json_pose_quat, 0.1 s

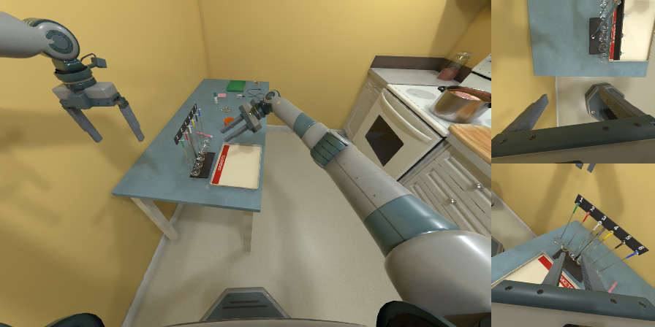R 762 75 229, -15 82 -55, 87 37 32, 38. L 582 402 360, 0 0 -100, 0 -100 0, 128. Camera 137 0 692, 69 -2 -73, -3 -100 0
{"right": {"position": [0.762, 0.075, 0.229], "rotation": [0.297, -0.423, -0.772, -0.370], "gripper": 0.038}, "left": {"position": [0.582, 0.402, 0.360], "rotation": [0.001, 1.000, 0.001, -0.001], "gripper": 0.128}}

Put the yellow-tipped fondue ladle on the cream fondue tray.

{"right": {"position": [0.774, 0.104, 0.224], "rotation": [0.330, -0.477, -0.699, -0.418], "gripper": 0.025}, "left": {"rotation": [0.000, 1.000, 0.001, 0.000]}}
